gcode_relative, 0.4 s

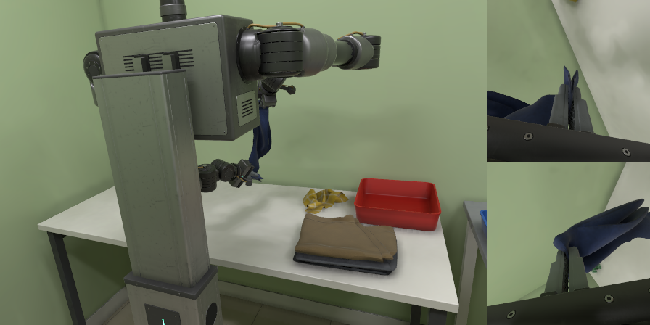R 551 -31 455, 70 49 -52, -43 -29 -86, 4. L 529 16 151, 87 -26 -41, -18 60 -78, 4. Base. Camera -715 -499 636, 87 39 -30, 39 -92 -8

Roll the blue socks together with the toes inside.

T1 G91 G1 X-6.0 Y-9.4 Z-1.6 A0.1 B-0.1 C1.3 S1.9
T2 G91 G1 X0.2 Y-0.2 Z4.1 A-14.2 B4.4 C4.2 S0.0
